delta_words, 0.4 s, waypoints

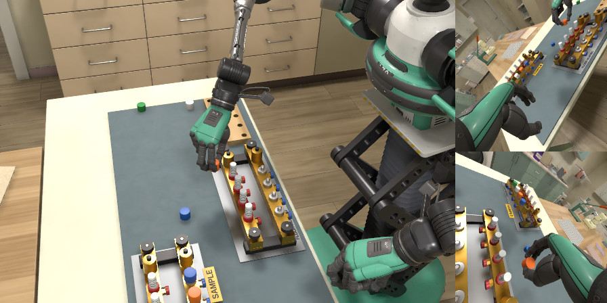R -35 822 927, -1 100 -1, -53 -2 -85, 18, tips 15 30 124, 24 62 125, 7 64 125, -9 41 57, -21 41 52. L 231 775 550, 0 100 1, 98 0 -20, 42, tips 15 -18 124, 24 -75 126, 6 -75 125, -9 -40 66, -21 -39 60. Base. Camera 945, 0 65 76, 100 0 0

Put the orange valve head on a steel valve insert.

R right 93 up 17 near 9 tipaway 0 close 15t501514496i499492498m500494498r499503499l500500500 L right 0 close 1t500500500i499501500m500500500r500500500l500500500 B500500500
